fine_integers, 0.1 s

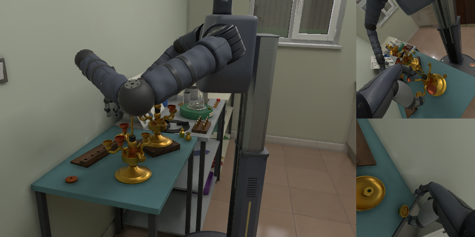R 499 -467 105, 0 -29 -96, 100 0 0, 53, tips 15 13 124, 23 80 126, 6 81 125, -10 40 66, -22 39 60. L 433 98 311, 1 0 -100, 60 80 0, 50, tips 15 -14 125, 24 -79 125, 6 -80 126, -10 -41 66, -22 -40 60. Base. Camera 223 1152 656, -2 -94 -33, -100 1 3
49867,-46667,10548,20626,20643,-3025,5289,1478,1265,12444,2333,8034,12564,622,8075,12517,-985,3999,6632,-2160,3930,5981,43321,9785,31113,9829,29795,61,5034,1508,-1411,12467,2364,-7906,12522,611,-7984,12575,-992,-4071,6630,-2157,-3951,5974,0,0,0

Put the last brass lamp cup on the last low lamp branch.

49906,-48724,8147,21988,18956,-3595,5295,1490,1233,12446,2329,8029,12566,619,8053,12524,-986,4000,6636,-2142,3931,5993,44922,13775,29300,7482,30559,24,5078,1524,-1399,12468,2366,-7885,12520,608,-7990,12571,-993,-4070,6636,-2136,-3954,5985,2,0,4
